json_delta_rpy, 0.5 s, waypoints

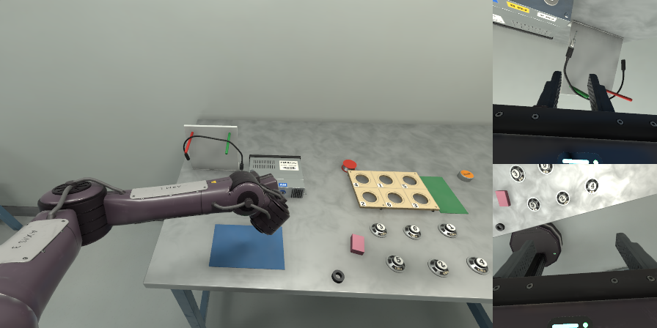R 511 -451 315, 0 0 -100, 0 -100 0, 110. L 616 127 139, 82 43 -39, -50 86 -10, 36. Camera 137 16 648, 71 16 -68, 22 -98 0

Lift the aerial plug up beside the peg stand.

{"done": true}
